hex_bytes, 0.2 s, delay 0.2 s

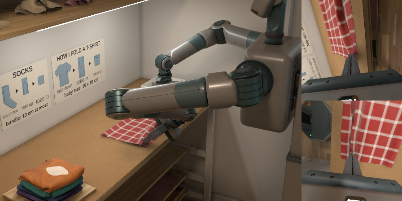R 76 859 1962, 6 100 -4, -86 7 50, 2. L -23 865 1685, -63 69 36, 60 73 -34, 1. Base. Camera 892, 0 37 93, 100 1 0

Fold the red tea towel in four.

7FE7FA812800800800FFF801808806800800800FEF800800800
